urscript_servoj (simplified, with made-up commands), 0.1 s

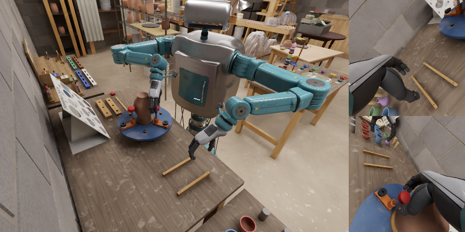R joints 92 30 -85 131 52 -84 74, 405 -25 192, 0 1 -100, 89 46 0, 48, tips 15 15 124, 24 78 125, 7 79 126. L joints 108 76 -106 120 73 -49 28, 477 300 172, 0 -1 -100, -92 39 0, 64, tips 15 -7 124, 24 -86 126, 6 -86 126. Torso joints 292. Base. Camera 910 509 706, -61 -50 -61, -65 76 3
right: servoj([1.6102, 0.5209, -1.4920, 2.2891, 0.9027, -1.4595, 1.2991])
right: rq_move(127)
right: set_thumb([0.015, 0.015, 0.124])
right: set_index([0.024, 0.078, 0.125])
right: set_middle([0.007, 0.079, 0.126])
left: servoj([1.8872, 1.3327, -1.8549, 2.0993, 1.2762, -0.8543, 0.4809])
left: rq_move(85)
left: set_thumb([0.015, -0.007, 0.124])
left: set_index([0.024, -0.086, 0.126])
left: set_middle([0.006, -0.086, 0.126])
set_torso([0.292])
set_base([0.000, 0.000, 0.0000])

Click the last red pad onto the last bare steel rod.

right: servoj([1.6131, 0.5207, -1.4889, 2.2892, 0.9074, -1.4612, 1.2985])
right: rq_move(122)
right: set_thumb([0.015, 0.013, 0.124])
right: set_index([0.024, 0.081, 0.125])
right: set_middle([0.007, 0.081, 0.126])
left: set_thumb([0.015, -0.008, 0.124])
left: set_middle([0.006, -0.087, 0.126])
